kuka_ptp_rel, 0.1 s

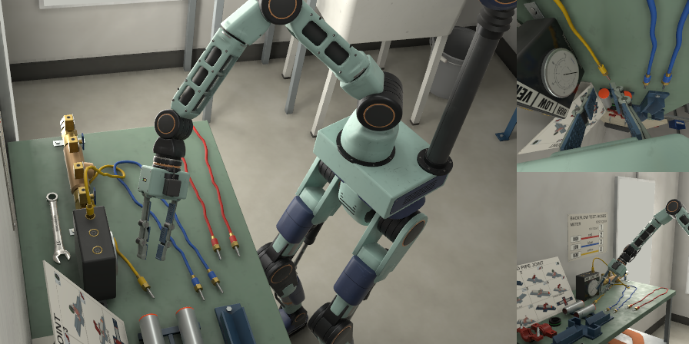R joints 47 46 30 104 47 27 32, 615 -58 942, 49 49 -73, -87 30 -39, 34. Torso joints 393. Camera 1224 813 2307, -50 -49 -71, -78 61 13

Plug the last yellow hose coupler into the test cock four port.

PTP_REL {A1 -2.96, A2 1.18, A3 -3.70, A4 -4.82, A5 -1.69, A6 5.64, A7 8.06}
